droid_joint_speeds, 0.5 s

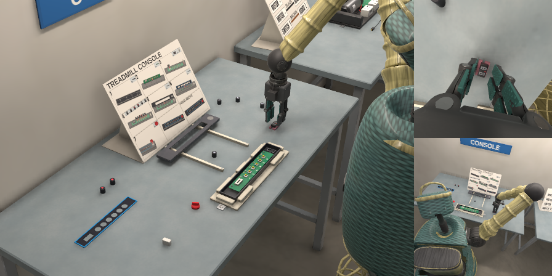R joints 163 37 -10 131 -57 -38 -50, 509 -425 45, -1 0 -100, -98 22 1, 34. Torso joints 567. Base. Camera 136 1309 1171, 29 -77 -57, -94 -35 0

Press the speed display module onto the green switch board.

[-0.07, -0.01, -0.01, 0.00, -0.04, 0.07, 0.02, 0.70, 0.000, 0.000, 0.000, 0.000]
